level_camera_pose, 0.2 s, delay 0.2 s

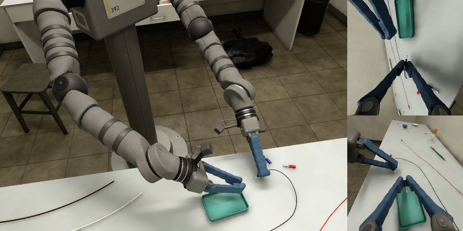R 126 673 375, 86 51 1, 17 -26 -95, 8. L 212 698 427, 19 51 -84, 12 83 54, 3. Camera 740, -6 71 70, 100 8 0
R531668344586551501517474405008 L553674357519551416512583554003

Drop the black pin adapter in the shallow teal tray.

R527668341583555504513487402000 L553678357519555419516580558018
